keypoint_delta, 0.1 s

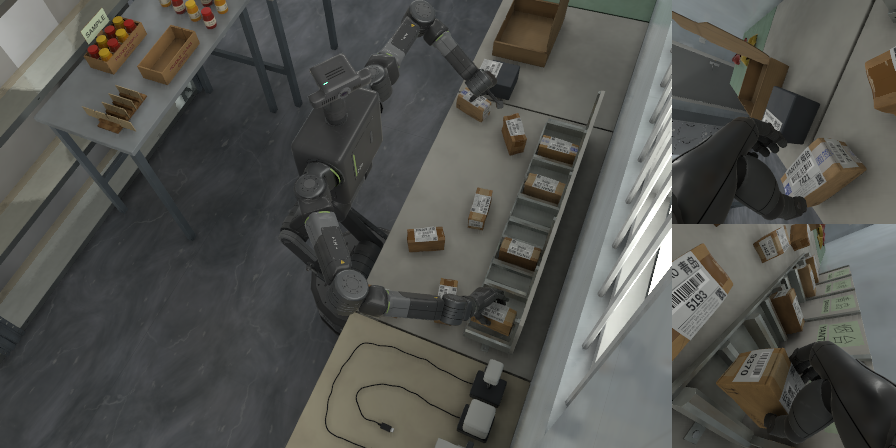R 250 1759 696, 48 84 -23, 44 0 90, 52, tips 16 14 124, 21 80 126, 4 80 125, -13 80 121, -28 90 109. L 318 1771 1572, -28 91 29, -72 0 -69, 68, tips 15 -5 125, 21 -88 126, 4 -88 126, -12 -89 121, -27 -87 110. Base. Camera 1888, -11 86 51, 99 12 0

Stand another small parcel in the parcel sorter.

R501504499507500513494500487t500513498i500494499m500496500r500498500l500501500 L499504501497500498503500504t500500500i500501500m500500500r500500500l499496499 B500500500
